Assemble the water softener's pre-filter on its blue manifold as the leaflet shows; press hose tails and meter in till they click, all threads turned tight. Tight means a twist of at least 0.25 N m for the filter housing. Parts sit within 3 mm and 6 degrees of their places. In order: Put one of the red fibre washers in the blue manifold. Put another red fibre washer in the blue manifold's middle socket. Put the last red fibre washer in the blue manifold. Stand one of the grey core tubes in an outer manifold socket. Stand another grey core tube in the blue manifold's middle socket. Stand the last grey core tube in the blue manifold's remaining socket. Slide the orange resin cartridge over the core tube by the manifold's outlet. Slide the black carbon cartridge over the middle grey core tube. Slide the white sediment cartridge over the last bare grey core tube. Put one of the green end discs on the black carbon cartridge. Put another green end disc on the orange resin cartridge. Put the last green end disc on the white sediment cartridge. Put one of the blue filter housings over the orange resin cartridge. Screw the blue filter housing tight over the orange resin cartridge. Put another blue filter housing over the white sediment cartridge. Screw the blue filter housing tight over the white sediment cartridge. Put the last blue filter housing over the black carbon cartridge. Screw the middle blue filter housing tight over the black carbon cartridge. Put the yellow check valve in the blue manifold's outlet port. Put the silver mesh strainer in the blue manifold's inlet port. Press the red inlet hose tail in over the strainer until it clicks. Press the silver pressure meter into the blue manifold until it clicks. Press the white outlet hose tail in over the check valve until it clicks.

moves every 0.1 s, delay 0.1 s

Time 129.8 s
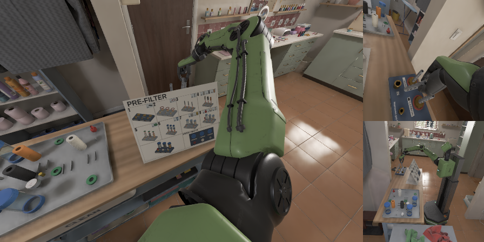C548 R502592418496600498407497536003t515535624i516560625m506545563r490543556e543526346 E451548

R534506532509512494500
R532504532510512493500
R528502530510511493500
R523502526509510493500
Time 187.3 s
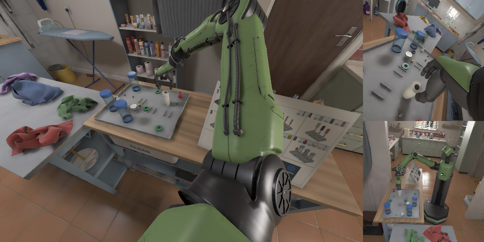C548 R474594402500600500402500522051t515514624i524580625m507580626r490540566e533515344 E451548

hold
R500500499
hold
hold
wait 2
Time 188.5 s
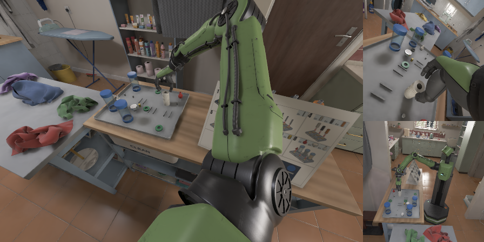C548 R474601401500600500404500530051t515514624i524580625m507580626r490540566e533517344 E451548

R500513499500505500500
hold
R500500500
hold
Rt500504500i500496500m500495500
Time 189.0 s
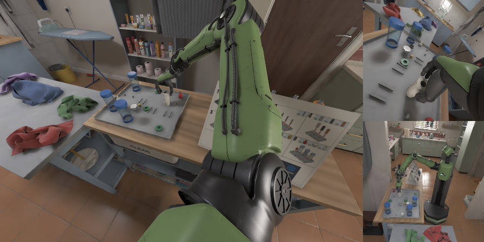C548 R474604401500600500406500534051t515514624i524580625m507580626r490540566e532518345 E451548

Rt500512500i500488500m500488500
Rt500512500i500488500m500488500
Rt500503500i499499500m500499499
Rt501508498i499498499m500497498r500500498
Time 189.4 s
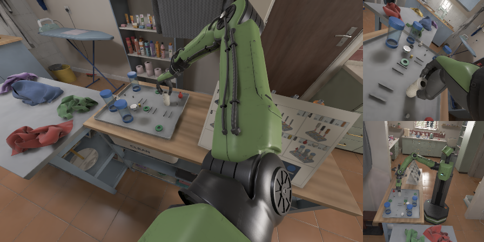C548 R474604401500600500406500534033t515522625i524570625m507570626r490540566e532518345 E451548

Rt501516496i499494498m499493497r500500497
Rt502519495i499490498m499490497
Rt501517496r500500497
Ri499491498m500490497r500500497
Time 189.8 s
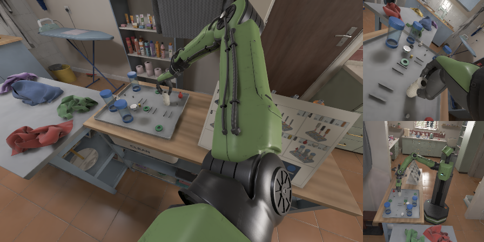C548 R474604401500600500406500534030t516525624i524570625m506570625r490540563e532518345 E451548

hold
Rt500517495r500500497
R500498500
R500491500500497500500
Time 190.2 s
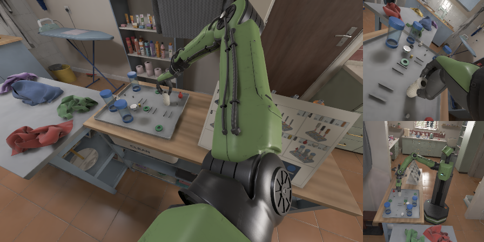C548 R474604401500600500406500534030t515525624i524569625m506570625r490540559e532518345 E451548

R500483500500493500500r500501498
R499476500500491500500
R499472500500490500500
R500473499500492500500r500501499
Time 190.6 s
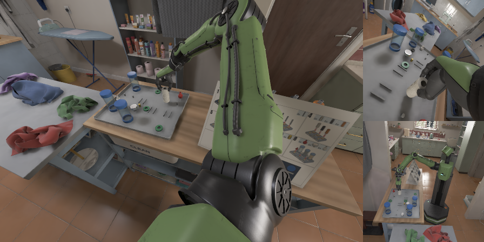C548 R474595401500600500403500522030t515525624i524569625m506570625r490541557e532515344 E451548

R500478499500494500500
R500488500500497500500
hold
R500499500
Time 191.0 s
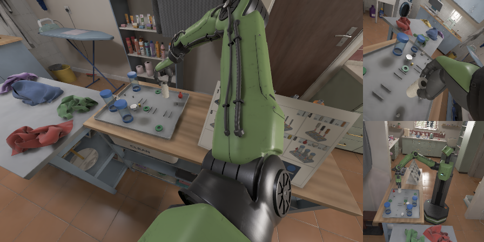C548 R474589401500600500401500517030t515525624i524569625m506570625r490542556e532514343 E451548

hold
hold
B500500494
B500500482
B500500468
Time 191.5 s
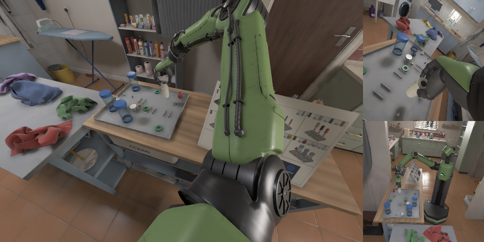C548 R474589401500600500401500517030t515525624i524569625m506570625r490542556e532513343 E451548

R502500500 B500500456
R502500500 B500500445
R502500500 B500500436
B500500429
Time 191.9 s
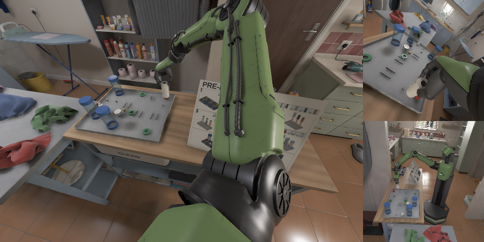C548 R474589402500600500401500517030t515525624i524569625m506570625r490542556e530514343 E451548

B500500425
B500500422
R500499500 B500500422
B500500424
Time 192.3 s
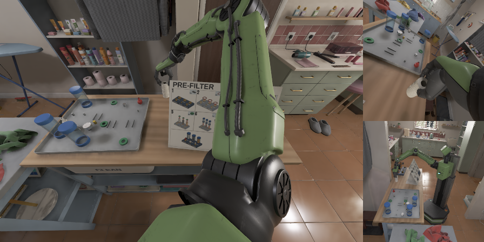C548 R474589402500600500401500517030t515525624i524569625m506570625r490542556e529514344 E451548

B500500429
B500500436
R499500499 B500500445
B500500455
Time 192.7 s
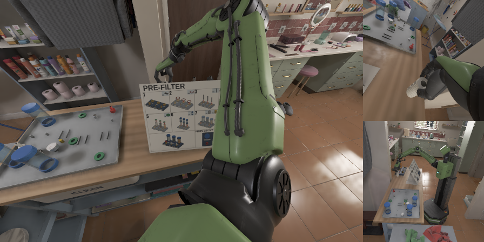C548 R474589402500600500401500517030t515525624i524569625m506570625r490542556e530514343 E451548

B500500467
R498499499 B500500480
hold
hold
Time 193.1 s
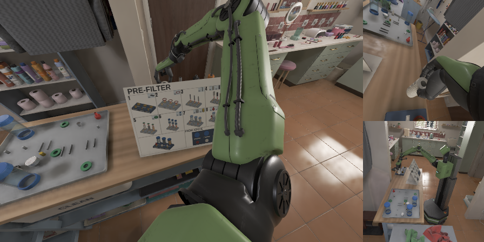C548 R474589401500600500401500517030t515525624i524569625m506570625r490542556e532514343 E451548

R498500500
Rt499517495r500501499
hold
hold
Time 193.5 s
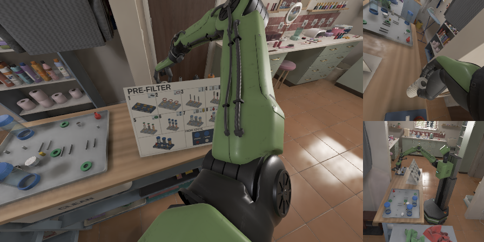C548 R474589401500600500401500517030t514525624i524569625m506570625r490543555e532513343 E451548

R505489507500501500500
R510477515500502501500
R515466519500503501500
R519462521500504501500
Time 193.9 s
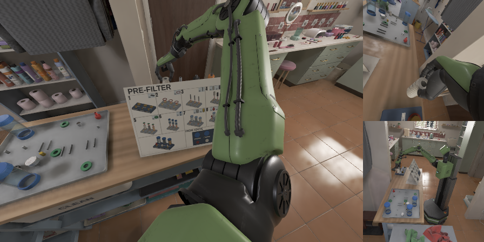C548 R477583406499600500402499519030t514525624i524569625m506570625r490543555e532513343 E451548

R521460520500504501500
R522462518500504500500t502517496
R521469515501504500500
R520479513501503500500
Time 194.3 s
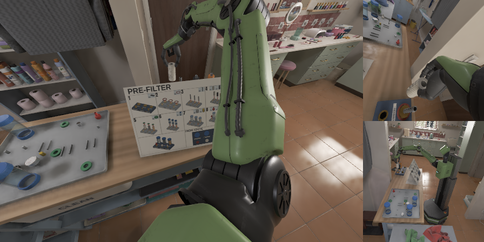C548 R486566414498600500403498525030t514525624i524569625m506570625r490543555e532513343 E451548

R521489511500503499500
R522498511500503498500
R516506508500503498500
R509510504
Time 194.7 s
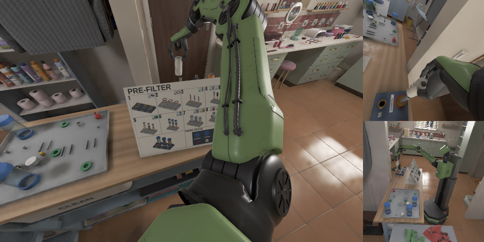C548 R495563419499600501404499529030t514525624i524569625m506570625r490543555e533515344 E451548

R503508501
R501504500500500499500
hold
hold
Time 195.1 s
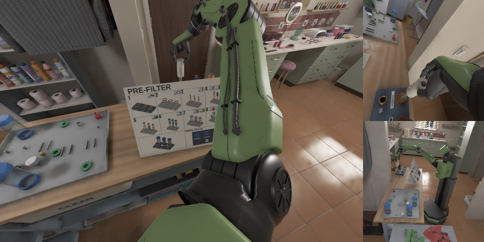C548 R496566419500600500404500530030t514525624i524569625m506570625r490543555e533517345 E451548

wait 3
R499502499500499500500
R499504498501498501500
R500505498501498501500
R501505499500499500500
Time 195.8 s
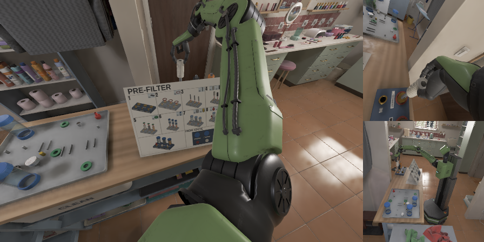C548 R496567419499600501404499528030t514525624i524569625m506570625r490543555e534517344 E451548

R500505499
R499505499
hold
hold
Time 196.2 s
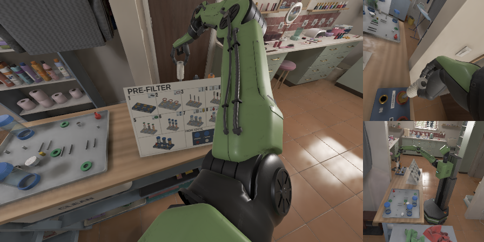C548 R496569419500600500404499527030t514525624i524569625m506570625r490543555e534518345 E451548

hold
hold
R500509500
R500518500
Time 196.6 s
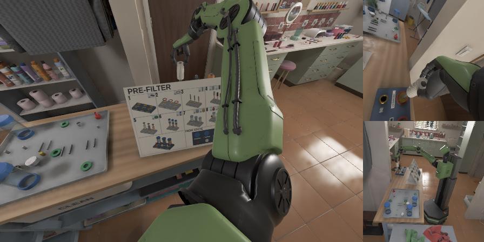C548 R496570419500600501404499527030t514525624i524569625m506570625r490543555e534518345 E451548

R500522500500501500500
R500522500
R500522500500502500500
R500522500500502500500
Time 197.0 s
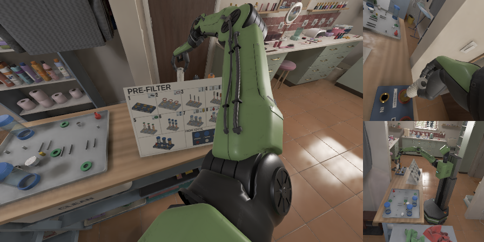C548 R496580419500600500404500529030t514525624i524569625m506570625r490543555e536521345 E451548

R500522500500503500500
R500521500500503500500
R500519500500503500500
R499517499500503500500
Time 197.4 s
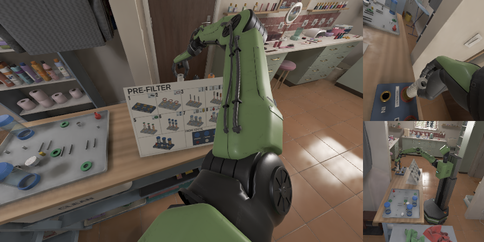C548 R496588419500600500405500533030t514525624i524569625m506570625r490543555e537522346 E451548

R499514499500503500500
R500510500501503500500
R500505500
hold
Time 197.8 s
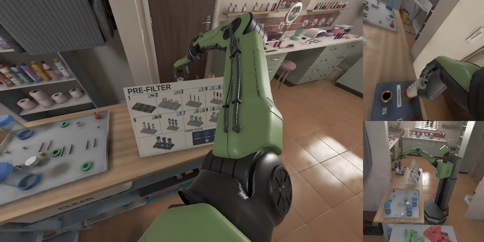C548 R496593419500600501407499536030t514525624i524569625m506570625r490543555e538524346 E451548

R500500500500500500500i498491498m501490497
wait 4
R501499500
hold
hold
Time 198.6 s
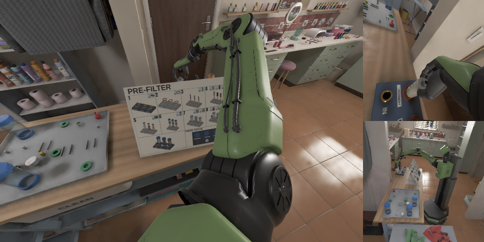C548 R496594419500600501407499537030t514524624i523569625m507570625r490543555e539524346 E451548

hold
Rt501509498i499496499m500495498
Rt501500500i500499500m500499500
Rt500499500i500502500m500502500
Rt500498500i500503500m500503500
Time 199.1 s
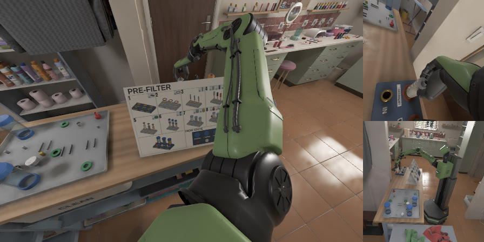C548 R496594419500600501407499537031t515523624i523569625m507570625r490543555e539524346 E451548

Rt499497500i500504500m500504500
Rt500493500i500507500m500507500r500499503
Rt500493500i500506500r500498506
Ri500505500r500497507
